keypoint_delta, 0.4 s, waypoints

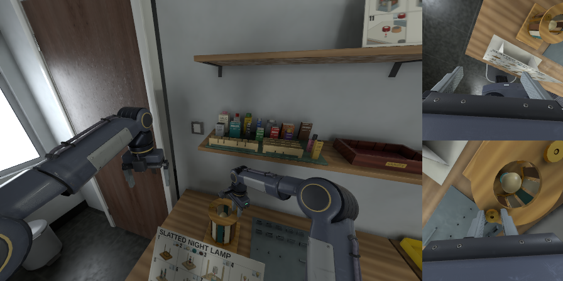R 127 609 492, 0 100 0, -47 0 88, 30. L -210 331 381, 0 100 0, 100 0 5, 110. Base. Camera 1592, 0 41 91, 100 0 0

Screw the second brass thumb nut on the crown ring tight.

R500500500504500523496499478 L500500500 B500500500
